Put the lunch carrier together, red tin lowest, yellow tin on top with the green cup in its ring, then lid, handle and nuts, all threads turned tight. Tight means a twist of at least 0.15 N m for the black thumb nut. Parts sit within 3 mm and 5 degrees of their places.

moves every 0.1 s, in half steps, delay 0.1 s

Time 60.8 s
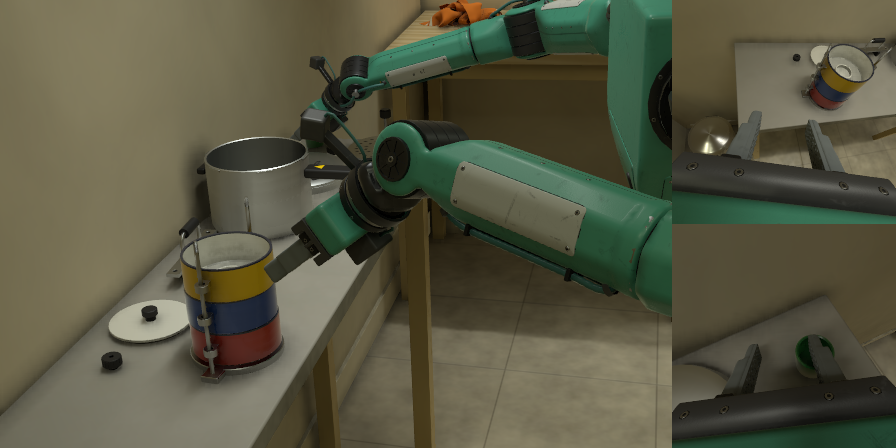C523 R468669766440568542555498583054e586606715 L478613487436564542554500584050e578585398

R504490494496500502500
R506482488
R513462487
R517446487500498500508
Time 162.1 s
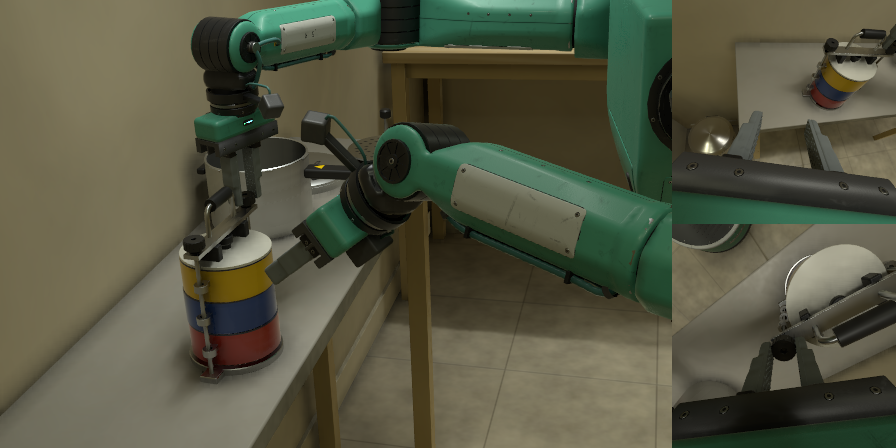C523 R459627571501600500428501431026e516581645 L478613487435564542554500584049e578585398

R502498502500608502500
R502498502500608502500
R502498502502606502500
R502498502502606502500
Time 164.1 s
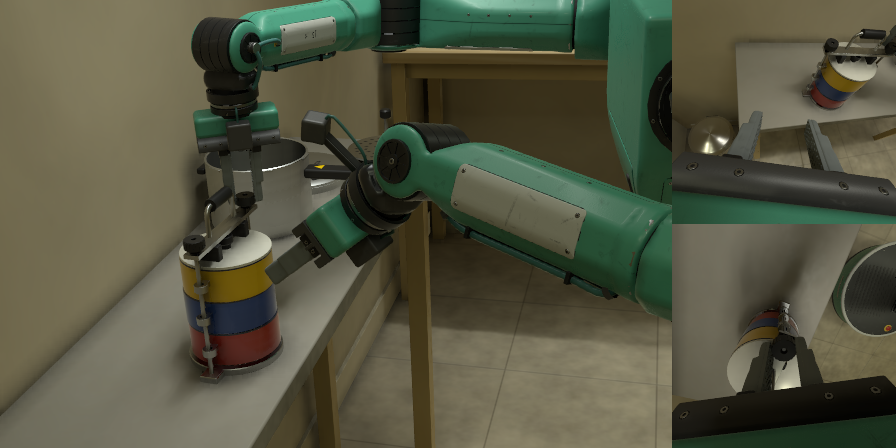C523 R459627571501600500599499513026e516581645 L478613487435564542554500584049e578585398

hold
hold
R502498502500482500510
R502498502500460500508
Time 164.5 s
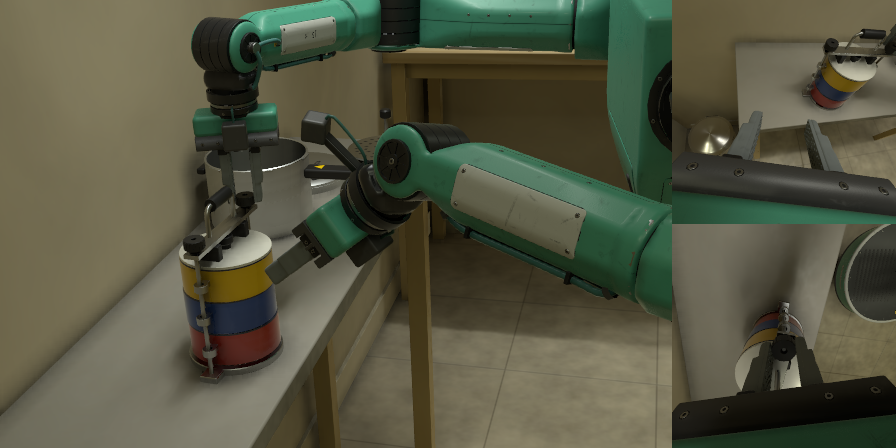C523 R459627571501600500600499507036e516581645 L478613487435564542554500584049e578585398

R504498502500436500500
R504498502500418500500
R504498502500408500500
R502498500500406500500
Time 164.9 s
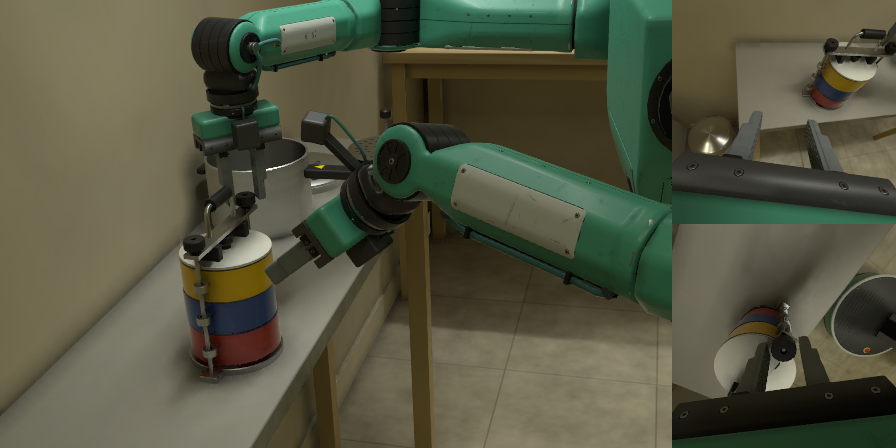C523 R459627571501600501581499558034e516581645 L478613487435564542554500584049e578585398

R502498500500408500500
R502498502498412500500
R504498502498426500500
R504500502500446500500
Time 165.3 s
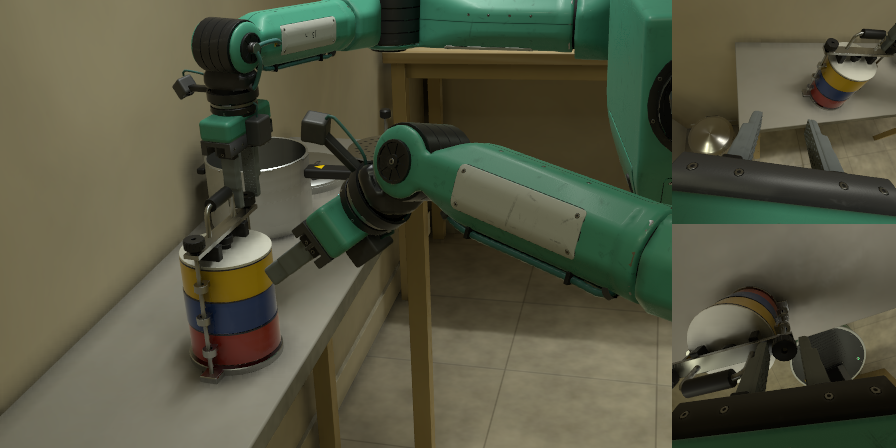C523 R459627571500600500538500592034e516581645 L478613487435564542554500584049e578585398

R502500502500470500500
R502498502
hold
R504498502500500500467
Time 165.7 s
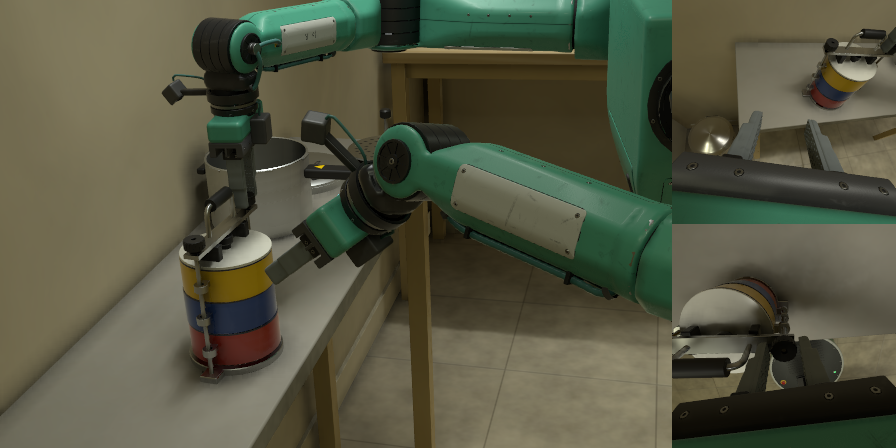C523 R459627571500600500520500598034e516581645 L478613487435564542554500584049e578585398

hold
hold
hold
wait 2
R502502502500510500500
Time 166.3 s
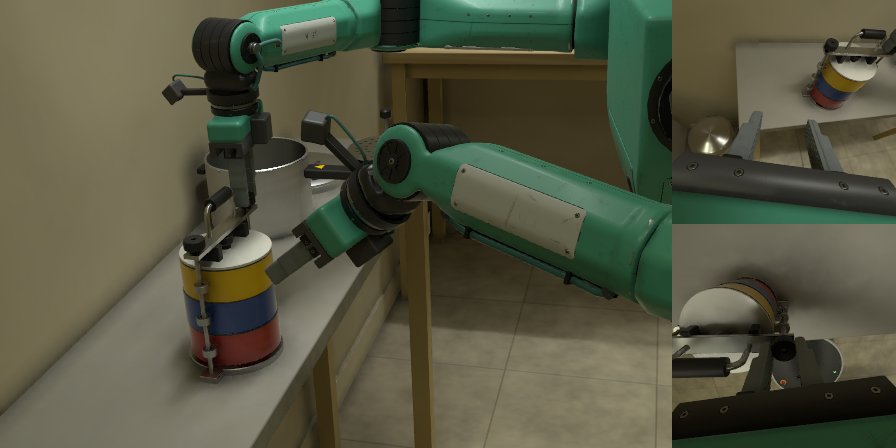C523 R459627571500600500520500598026e516581645 L478613487435564542554500584049e578585398

R502506502500522500500
R502508502500536500500
R502508502500546500500
R502508502500552500500
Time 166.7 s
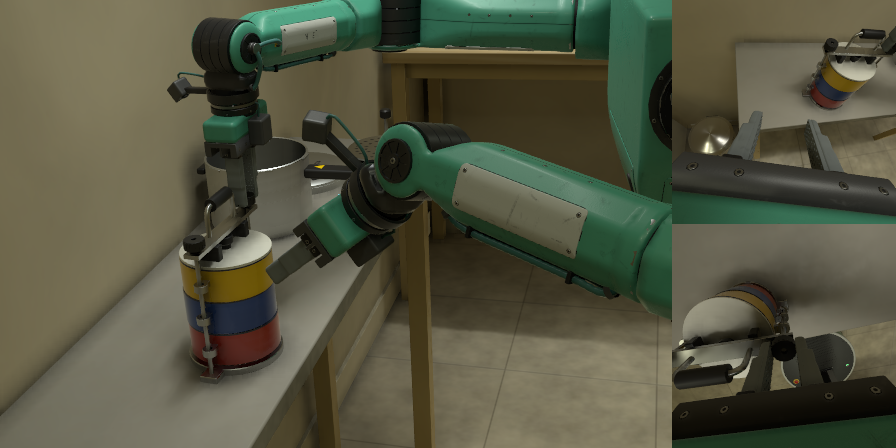C523 R459627571500600500541500591026e516581645 L478613487435564542554500584049e578585398

R502508502500554502500
R502508502500554502500
R502508502500550500500
R502508502500536500500
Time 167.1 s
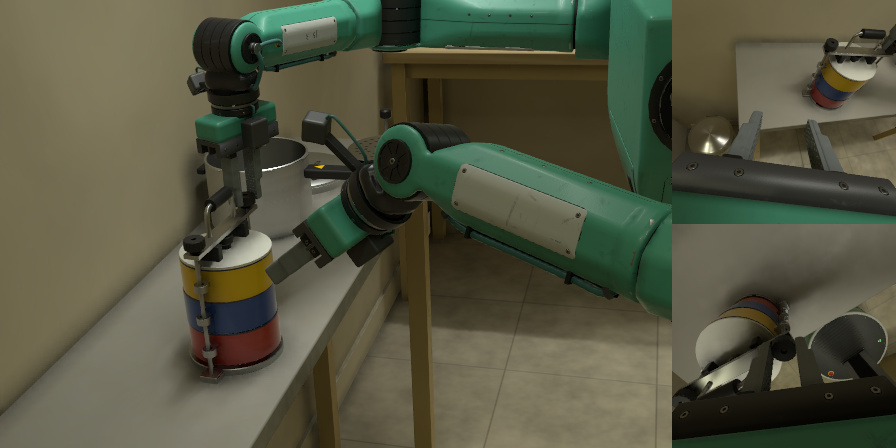C523 R459627571500600500571500571026e516582645 L478613487435564542554500584049e578585398

R502508502500522500500
R502508502500512500500
R502508502500510500500
R502508502500512500500
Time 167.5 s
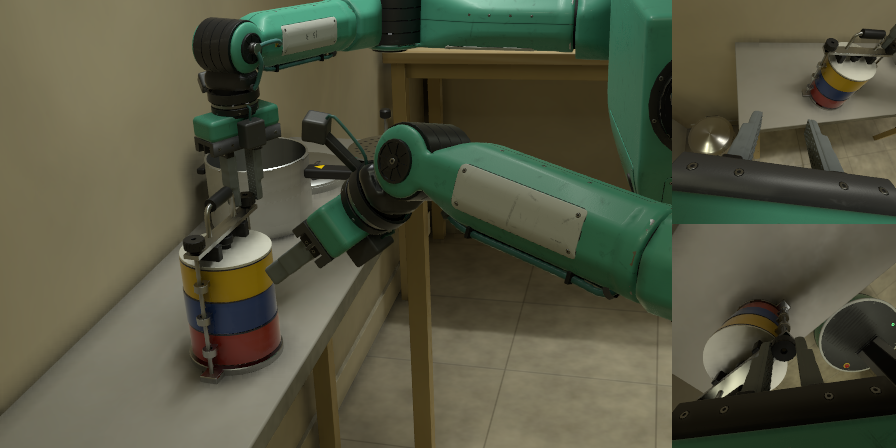C523 R459627571500600500577500563026e516582645 L478613487435564542554500584049e578585398

R502508502500510500500
hold
R502508502500504500500
hold
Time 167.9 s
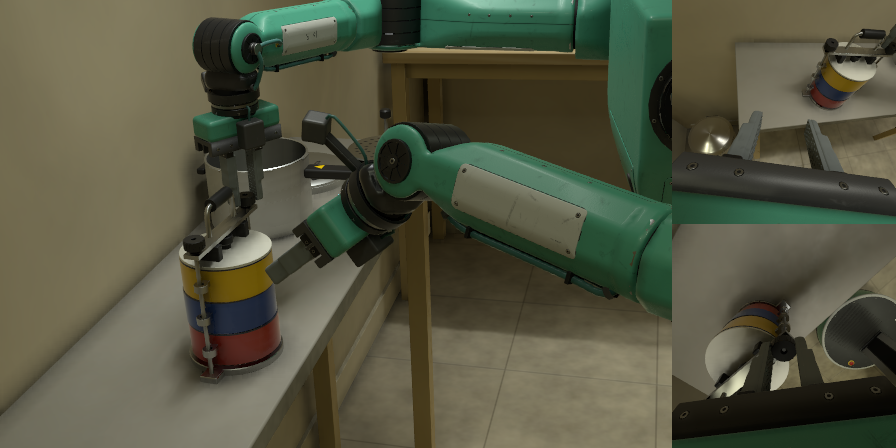C523 R459627571500600500580500560026e516582645 L478613487435564542554500584049e578585398

hold
R502504502500502500510 L491500518492506494500
R502496502500500500507 L478502537485512487500
R502476502 L464506559475520481500
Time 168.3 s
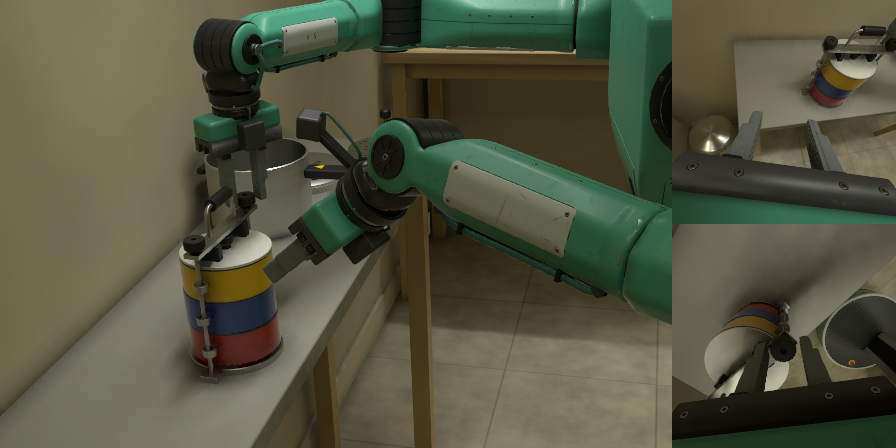C523 R459627571500600500580500559034e516582645 L476614490440569541558502582049e571586400

R502452504 L457506572469526477496
R506432510500496504500 L455504582465530473500
R511424522502490508503 L455504582463530470500
R522448555505478518500 L453504582463530472500e351482608
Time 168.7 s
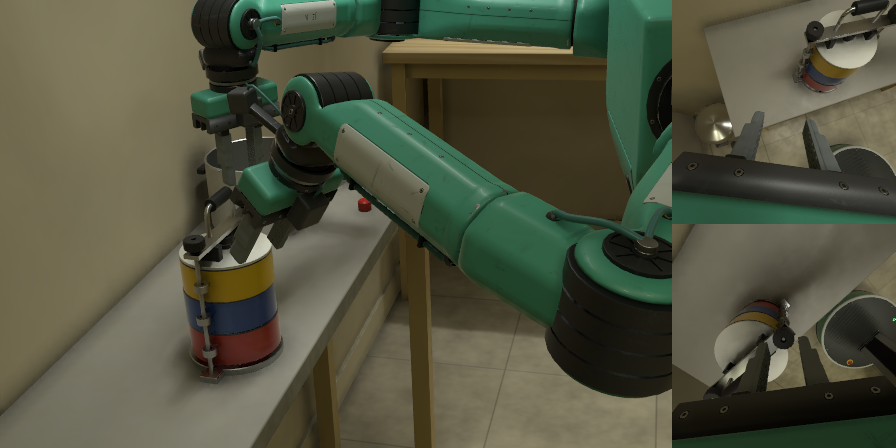C523 R460615573497600501578502562036e517575647 L465616506463587532574506567045e539588415

R532478585509464526503 L453502582463530472496
R536500604511456532500 L453502582463530472500
R536502604513454535500 L453502582463528472500
R538504598513456533500 L451502576467526475500
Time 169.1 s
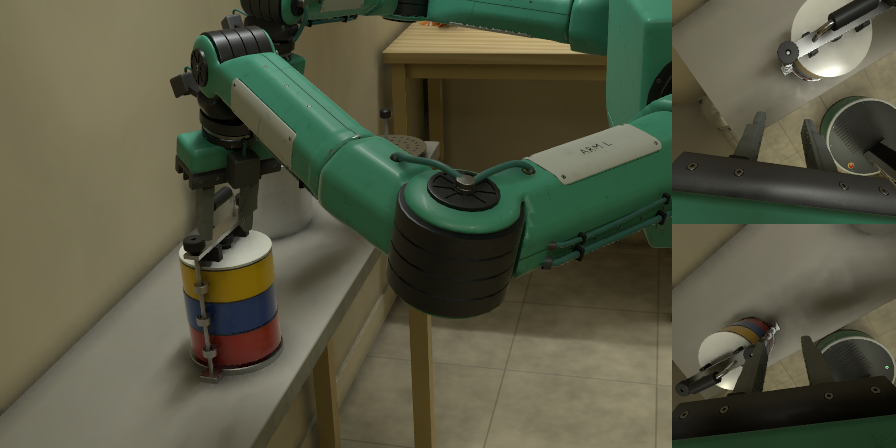C523 R465613589477597504559511580039e524574664 L456616521485598516586505550041e518584434

R538502594511456532504 L455500568471522479500
R538502594511456532500 L466500553483514487500
R538502596511454532503 L474498539
R538500594511454532500 L487500517
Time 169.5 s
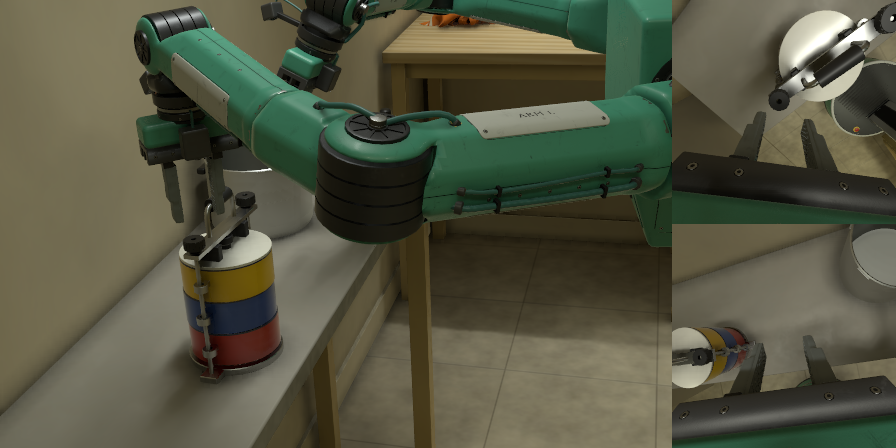C523 R472614610453588500527514595046e540576688 L447617534501600500593500538041e503579460

R538500592511456532500e626524597 L498500504
R538500592513456535500e638526590
R538500592511456534504e649524576 L502498498
R538502590511458530500
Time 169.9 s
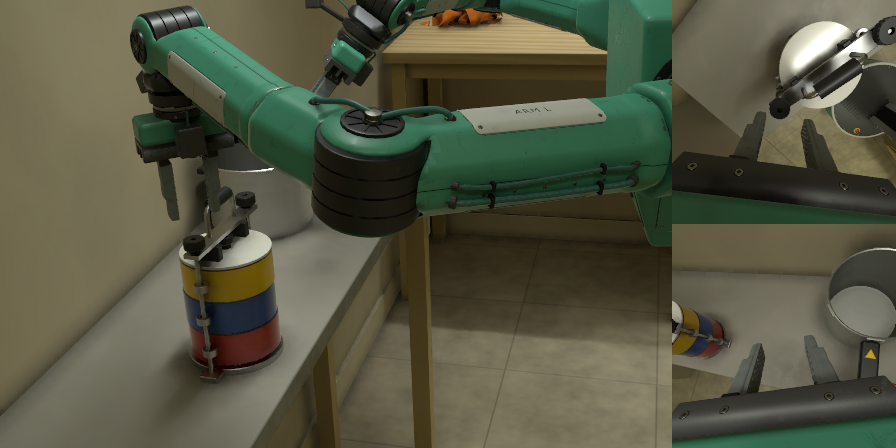C523 R481614632433573487488507599050e574583713 L446616536500600500593500538041e502578463

R537502584509464526500
R529500565505478518500
R522500545502490508500
R511500520
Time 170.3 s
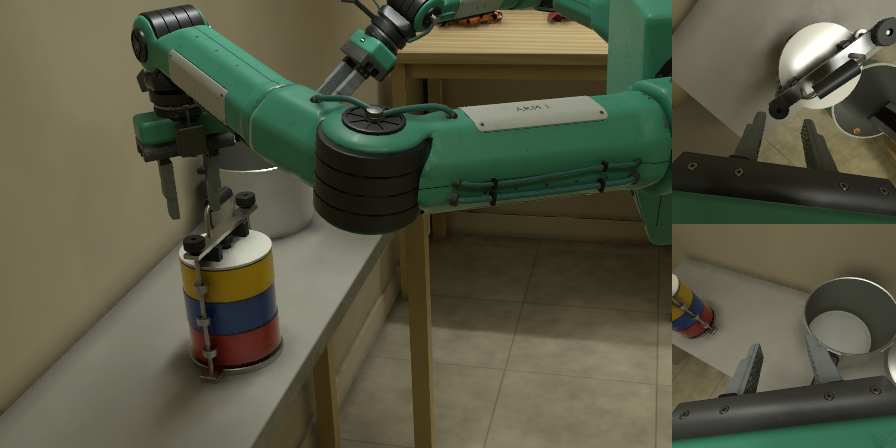C523 R487615646427564477471500596050e595585719 L446616536500600500593500538041e502578463

hold
hold
R502498498
L502500498
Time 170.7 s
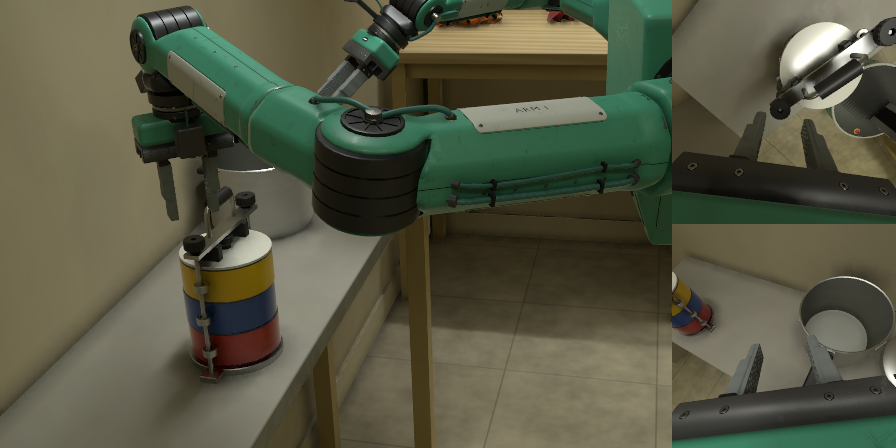C523 R487615648427564477470500595050e599585720 L446617536500600500593500538041e502579463

L500512496
L498526492
L498538492
L498540494
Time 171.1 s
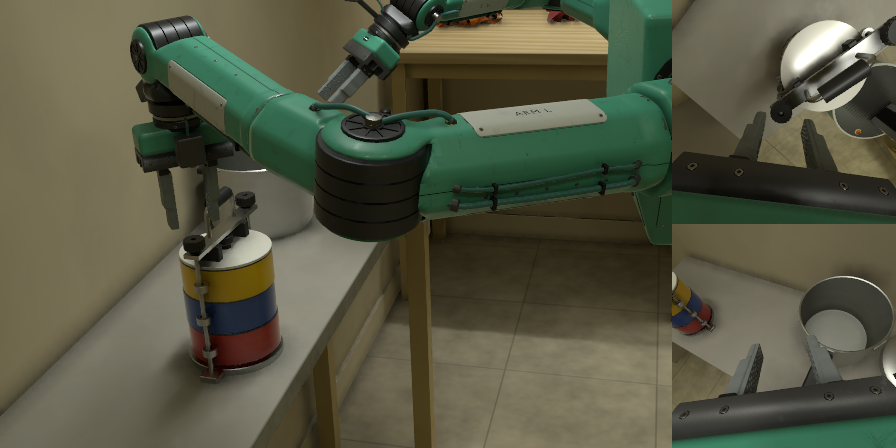C523 R487615648427564477470500595050e599585720 L445622535500600500592500538041e502581462

L500536496
L502528498
L502516498
hold
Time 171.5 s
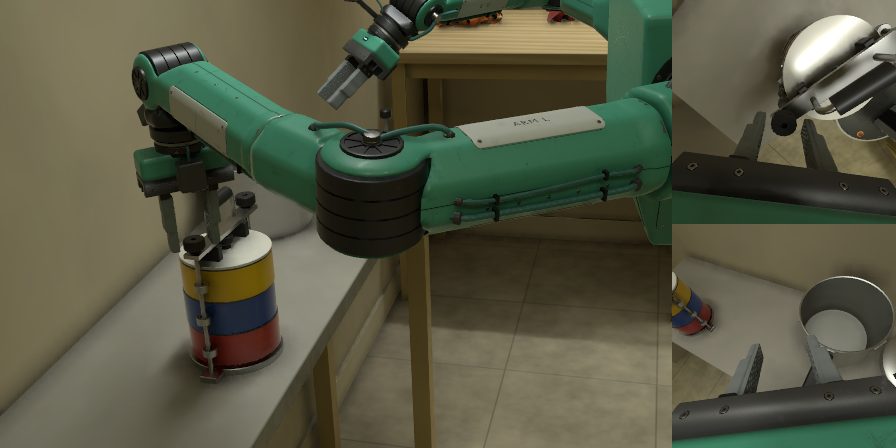C523 R487615648427564477470500595050e599585720 L445628535500600500593500538041e502584462

hold
L502498498500500500460
hold
hold
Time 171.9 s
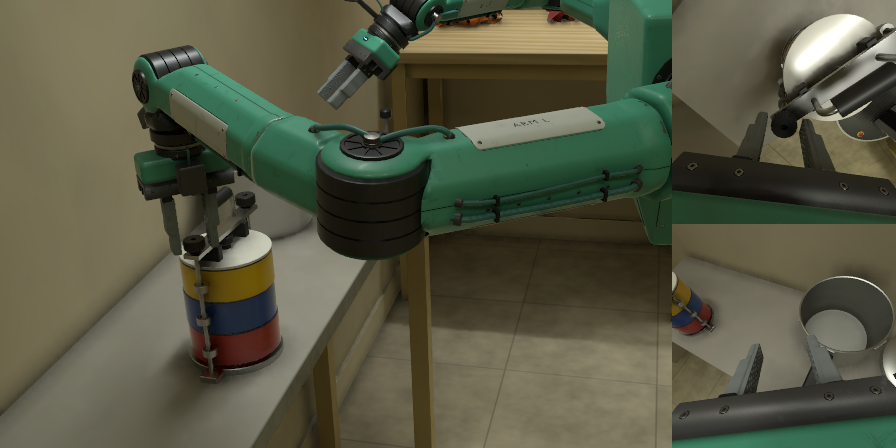C523 R487615648427564477470500595050e599585720 L445628534500600500593500538026e502584462

hold
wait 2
L502502498500512500500
L502506498500526500500
L502508498500542500500
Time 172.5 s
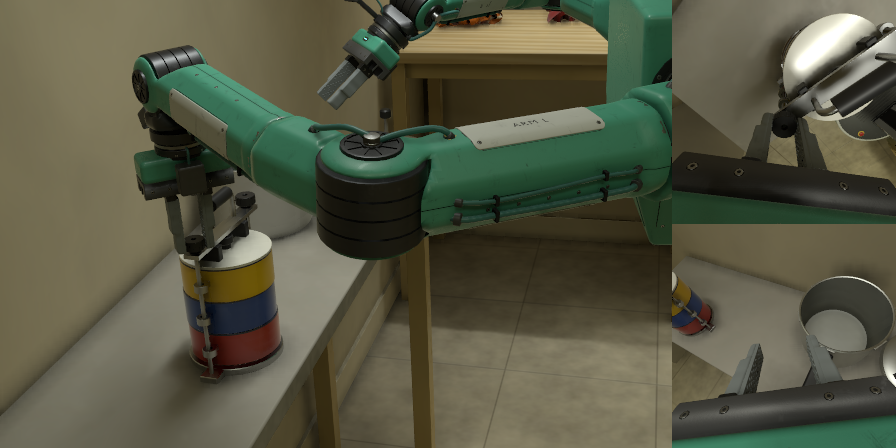C523 R487615648427564477470500595050e599585720 L445628534500600500594500533026e502584462

L502508498500554500500
L502508498500560500500
L504508498500560500500
L504508498500560500500
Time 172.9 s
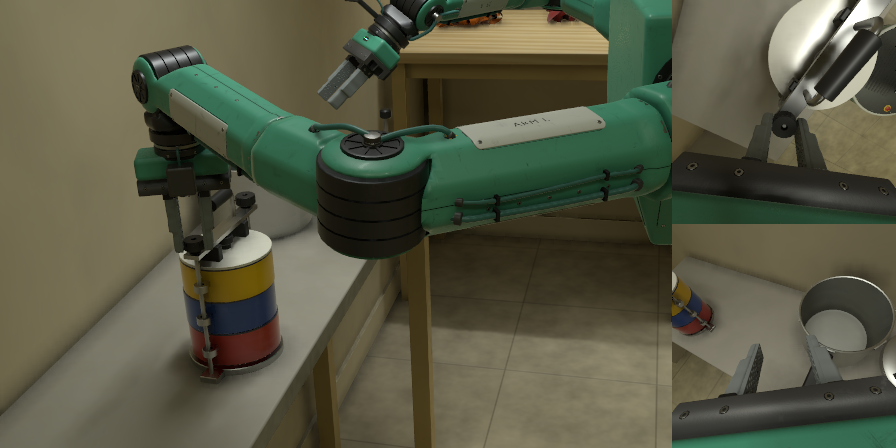C523 R487615648427564477470500595050e599585720 L445628534500600500600500501026e502584462

L504508498500560500500
L504508498500546500500
L504508498500530500500
L504508498500524500500
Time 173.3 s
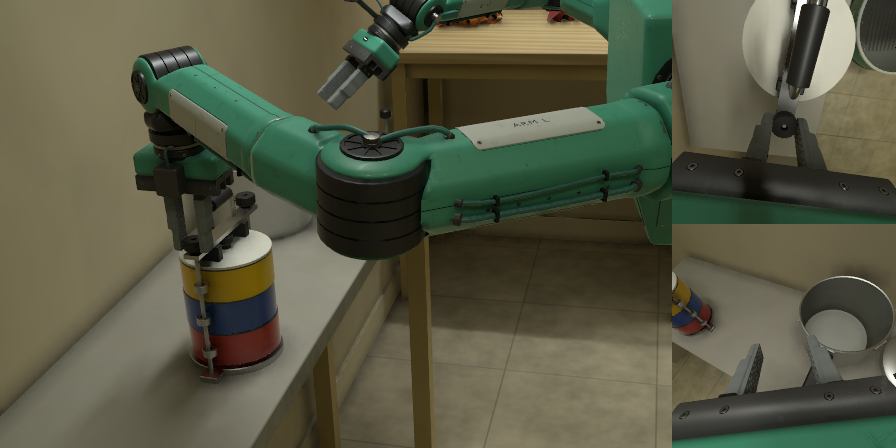C523 R487615648427564477470500595050e599585720 L445628534500600500593500462025e502584462

L504508498500522500500
L506508498500522500500
L506508498500522500500
L506508498500518498500
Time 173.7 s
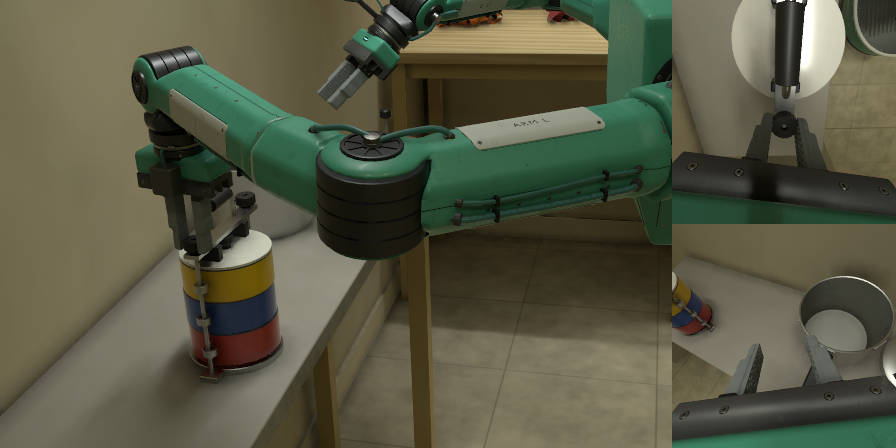C523 R487615648427564477470500595050e599585720 L445628534499600500587500451025e502584462

L506508498500514498500
L506508498500512500500
L506508498500512500500
L506508498500512500500
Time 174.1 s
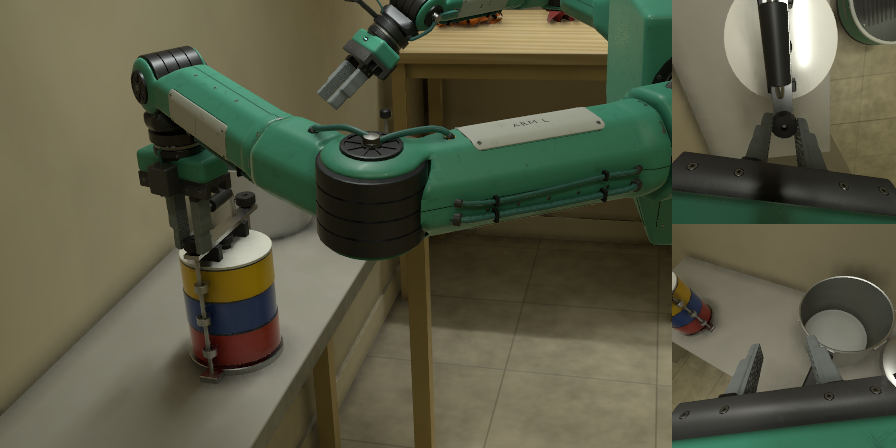C523 R487615648427564477470500595050e599585720 L445628535500600500582500443025e502584462

L506508498500512500500
hold
hold
L504504498500502500510
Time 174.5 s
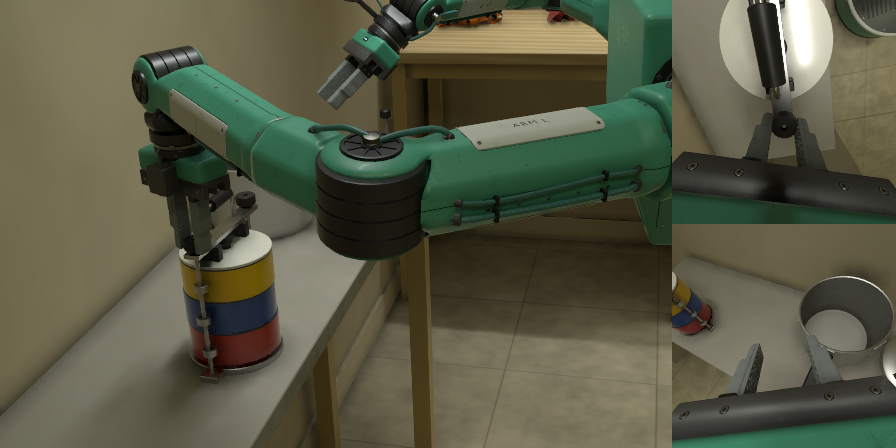C523 R487615648427564477470500595050e599585720 L445628535499600500578500438025e502584462

L502496498500500500508
L502474498
L502450498502498500500
L508434496506490500500
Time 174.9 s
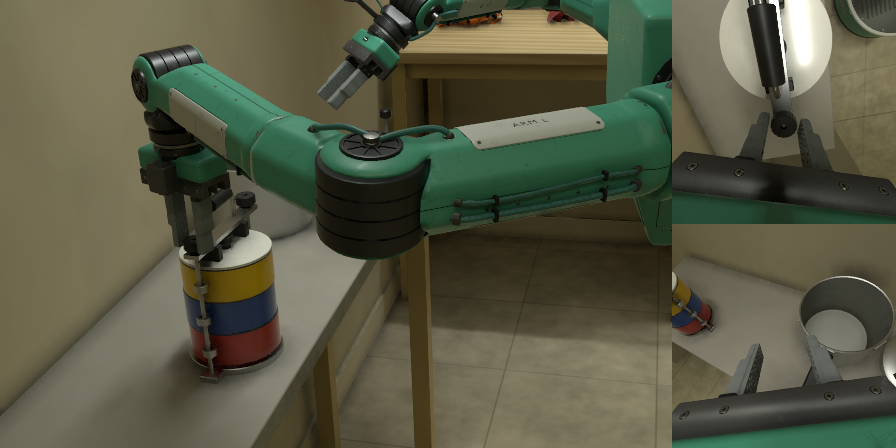C523 R487615648427564477470500595050e599585720 L445625535500600500578500438033e502582462

L514428495512478502505
L524446489520462503500
L531472483528448505504
L533490481532442505500
